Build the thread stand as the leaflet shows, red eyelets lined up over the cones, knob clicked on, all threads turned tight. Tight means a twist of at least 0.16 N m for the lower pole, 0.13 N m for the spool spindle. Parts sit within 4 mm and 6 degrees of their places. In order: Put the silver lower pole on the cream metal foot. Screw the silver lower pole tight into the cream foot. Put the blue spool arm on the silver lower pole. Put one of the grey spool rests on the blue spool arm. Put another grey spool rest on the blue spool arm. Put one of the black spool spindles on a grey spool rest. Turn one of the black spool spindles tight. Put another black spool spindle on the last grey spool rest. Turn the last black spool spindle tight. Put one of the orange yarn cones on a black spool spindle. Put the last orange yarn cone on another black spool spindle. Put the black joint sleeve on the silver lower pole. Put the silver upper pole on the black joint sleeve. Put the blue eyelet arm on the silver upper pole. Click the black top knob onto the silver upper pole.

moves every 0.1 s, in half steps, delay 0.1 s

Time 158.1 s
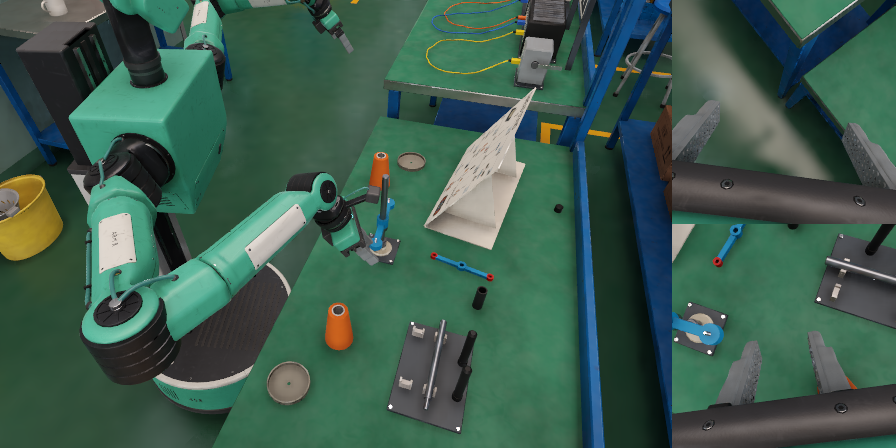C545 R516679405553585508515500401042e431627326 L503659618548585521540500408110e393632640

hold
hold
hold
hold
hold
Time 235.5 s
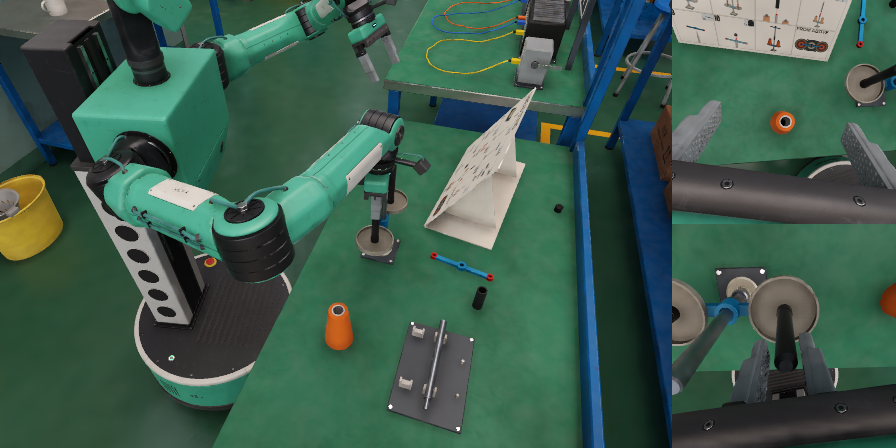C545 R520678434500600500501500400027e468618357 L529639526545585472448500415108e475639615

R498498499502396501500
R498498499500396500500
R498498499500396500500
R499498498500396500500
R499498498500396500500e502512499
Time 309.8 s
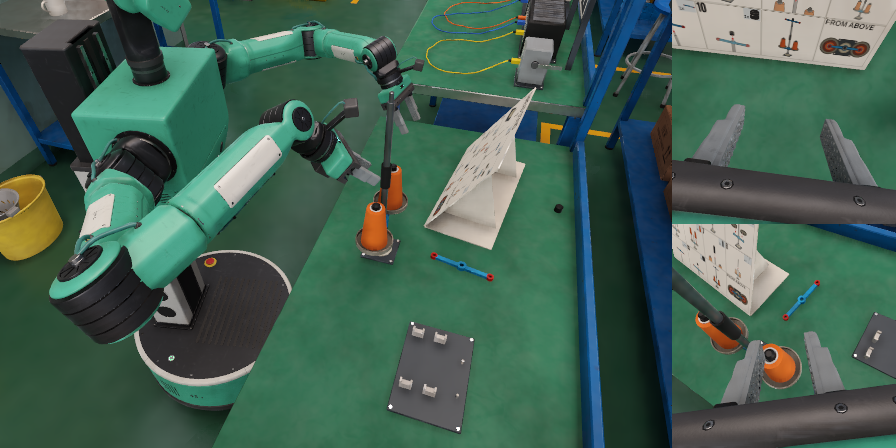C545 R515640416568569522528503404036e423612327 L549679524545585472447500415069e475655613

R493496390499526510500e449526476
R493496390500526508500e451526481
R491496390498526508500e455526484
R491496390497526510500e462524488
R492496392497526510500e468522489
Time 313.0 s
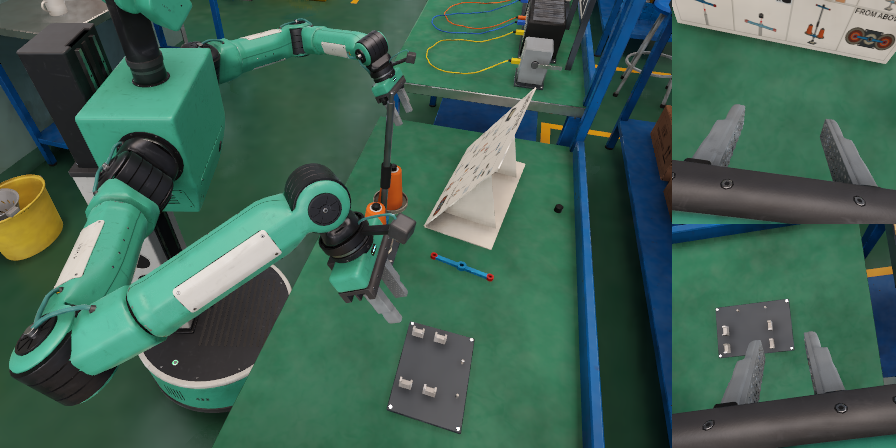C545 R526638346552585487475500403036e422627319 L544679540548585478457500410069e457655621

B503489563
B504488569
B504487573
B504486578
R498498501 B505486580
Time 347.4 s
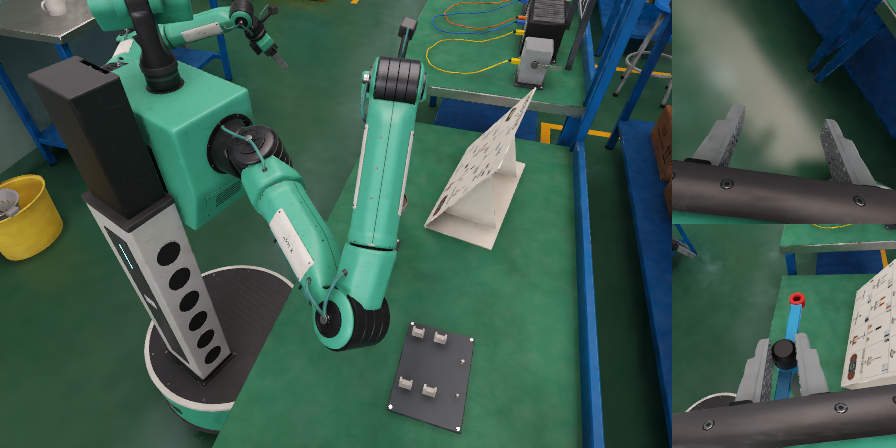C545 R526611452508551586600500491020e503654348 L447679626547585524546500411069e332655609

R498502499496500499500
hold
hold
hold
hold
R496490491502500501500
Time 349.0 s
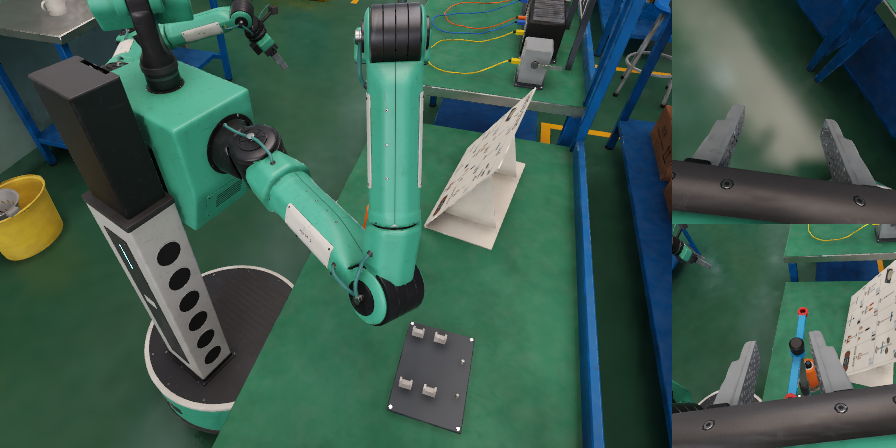C545 R521584435507551586600501491044e519643358 L448679626547585524546500411069e332655609

R486478475
hold
hold
R498498499
hold
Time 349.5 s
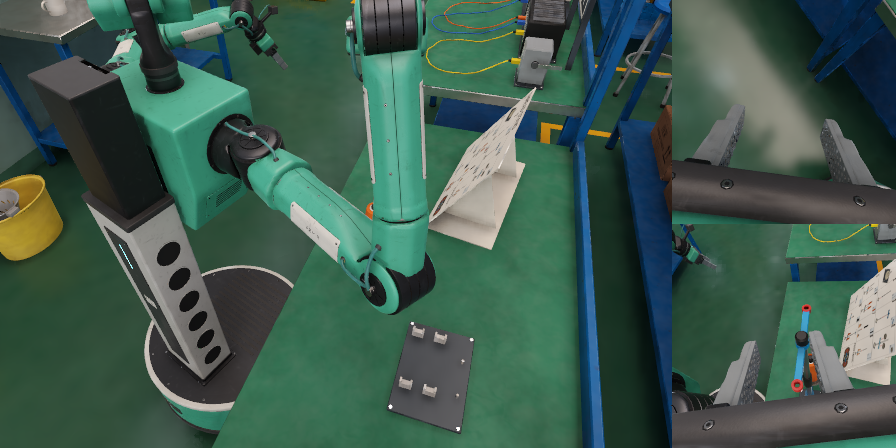C545 R519581431507551586600501491044e521641359 L448679626547585524546500411069e332655609

hold
hold
hold
hold
hold
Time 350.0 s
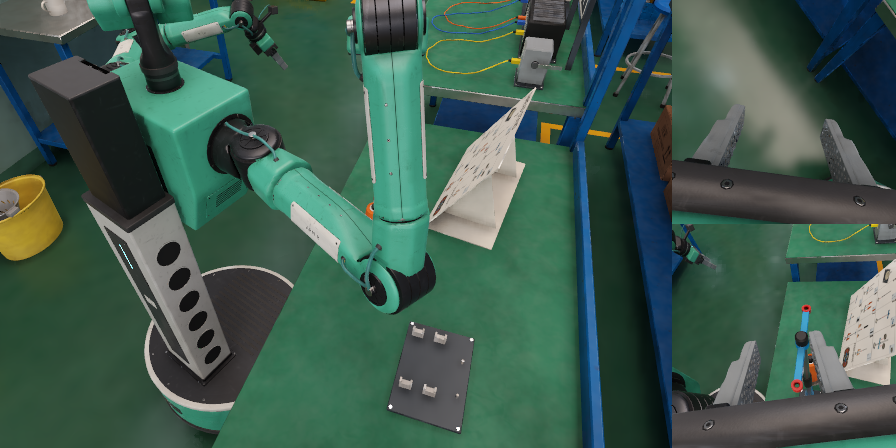C545 R519580431507551586600501491044e521641359 L448679626547585524546500411069e332655609

hold
hold
hold
hold
hold
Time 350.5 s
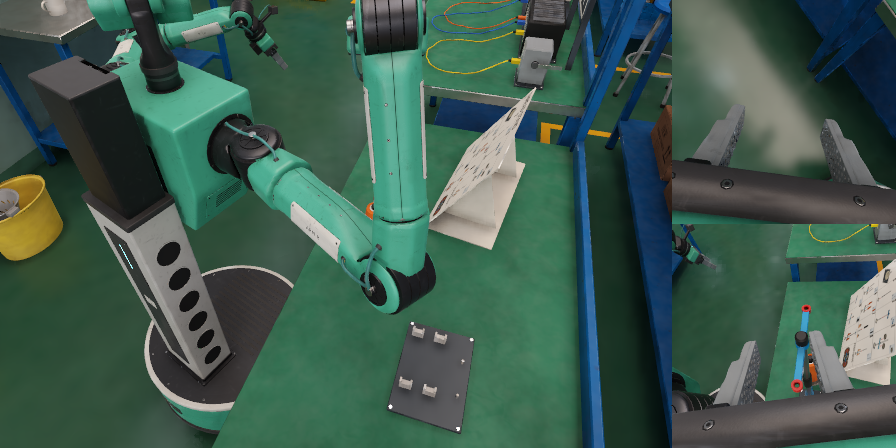C545 R519580431507551586600501491044e521641359 L448679626547585524546500411069e332655609

done
